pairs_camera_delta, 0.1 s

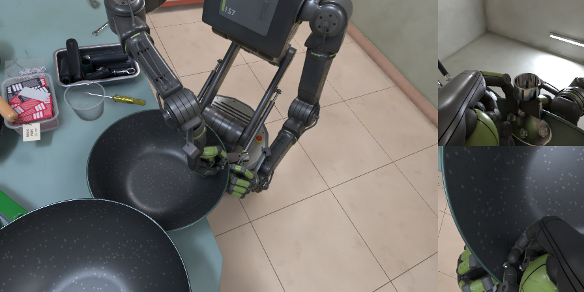R 10 57 768, 77 35 53, -62 60 51, 0, tips 16 34 106, 19 55 108, 6 44 67, -10 42 59, -21 41 53. L 9 61 763, -82 -34 -46, -39 -26 88, 0, tips 9 -37 106, 27 -56 108, 6 -44 74, -9 -41 66, -21 -40 60. Camera 750, 16 -53 -83

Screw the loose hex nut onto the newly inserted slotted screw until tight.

R: position x=+0 y=+1 z=+0 rotation rx=+0.0 ry=+0.1 rz=+0.0 grip=-1 thumb thumb_x=+0 thumb_y=+2 thumb_z=-2 index index_x=+0 index_y=-3 index_z=-1 middle middle_x=+0 middle_y=+0 middle_z=+0 ring ring_x=+0 ring_y=+0 ring_z=+0 little little_x=+0 little_y=+0 little_z=+0 | L: position x=+0 y=-1 z=+0 rotation rx=-0.1 ry=-0.1 rz=+0.1 grip=+3 thumb thumb_x=+4 thumb_y=+3 thumb_z=+0 index index_x=-4 index_y=-4 index_z=+0 middle middle_x=+0 middle_y=+0 middle_z=-1 ring ring_x=+0 ring_y=+0 ring_z=-1 little little_x=+0 little_y=+0 little_z=+0
